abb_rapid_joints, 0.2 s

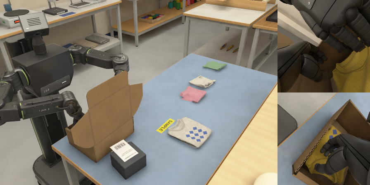R joints 98 40 -100 110 101 -68 -23, 442 -98 78, 0 -35 -94, 0 94 -35, 29, tips 13 19 104, 18 60 105, 3 60 105, -10 61 102, -24 61 92. L joints 88 21 -98 83 117 -30 -47, 547 -94 77, 18 -29 -94, 0 95 -30, 29, tips 12 -19 105, 18 -60 105, 4 -60 105, -10 -60 102, -23 -62 92. Torso joints 618. Base. Camera 1283 -581 882, -56 62 -55, 76 65 -4
T_ROB_R: MoveAbsJ [98.4,40.4,-100.0,110.1,100.9,-68.1,-22.9], vmax, fine, tool0;
T_ROB_R: g_MoveTo 28.6;
T_ROB_R: Set_thumb [12.9,18.7,104.1];
T_ROB_R: Set_index [18.0,60.0,105.1];
T_ROB_R: Set_middle [3.1,59.9,104.8];
T_ROB_R: Set_ring [-10.4,60.6,102.5];
T_ROB_R: Set_little [-23.5,61.4,91.7];
T_ROB_L: MoveAbsJ [87.7,21.1,-97.7,83.4,117.3,-30.4,-47.2], vmax, fine, tool0;
T_ROB_L: g_MoveTo 28.8;
T_ROB_L: Set_thumb [12.4,-18.5,104.6];
T_ROB_L: Set_index [17.7,-60.0,105.2];
T_ROB_L: Set_middle [3.6,-59.8,105.4];
T_ROB_L: Set_ring [-10.2,-60.3,102.0];
T_ROB_L: Set_little [-23.0,-61.9,91.8];
Set_torso [618.0];
Set_base [0.0,0.0,0.0];

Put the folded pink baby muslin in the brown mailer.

T_ROB_R: MoveAbsJ [100.4,42.1,-97.3,110.2,105.5,-68.1,-24.7], vmax, fine, tool0;
T_ROB_R: g_MoveTo 28.4;
T_ROB_R: Set_thumb [12.9,18.8,104.1];
T_ROB_R: Set_index [18.0,59.9,105.1];
T_ROB_R: Set_middle [3.1,60.1,104.9];
T_ROB_R: Set_ring [-10.4,60.6,102.4];
T_ROB_R: Set_little [-23.5,61.5,91.6];
T_ROB_L: MoveAbsJ [93.5,20.7,-98.9,83.9,119.1,-34.4,-43.5], vmax, fine, tool0;
T_ROB_L: g_MoveTo 29.1;
T_ROB_L: Set_thumb [12.3,-18.6,104.6];
T_ROB_L: Set_index [17.8,-60.2,105.1];
T_ROB_L: Set_middle [3.2,-60.0,105.2];
T_ROB_L: Set_ring [-10.1,-59.7,101.9];
T_ROB_L: Set_little [-23.3,-62.1,91.4];
